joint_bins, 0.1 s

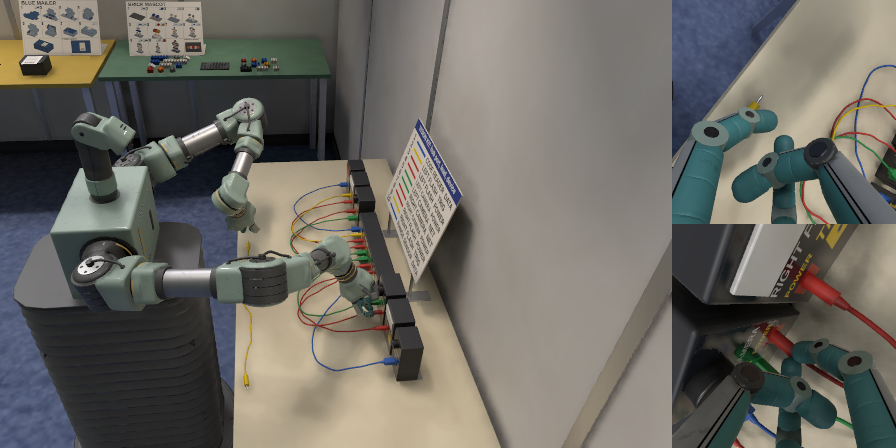R joints 103 20 -121 83 -123 61 58, 678 -118 58, 52 0 -85, -85 1 -52, 22, tips 0 28 101, 8 12 146, -8 12 146. L joints 110 26 -116 141 -133 126 141, 340 236 93, 15 56 -82, 21 79 58, 24, tips 0 -29 102, 14 -7 146, -13 -8 147. Torso joints 296. Base. Camera 397 -1129 1127, 13 79 -60, 99 -13 4

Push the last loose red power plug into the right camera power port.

129 129 127 134 124 129 133 9 128 128 128 128 128 128 128 128 128 128 128 128 128 128 128 128 43 128 128 128 128 128 128 128 128 128 128 128 128 128
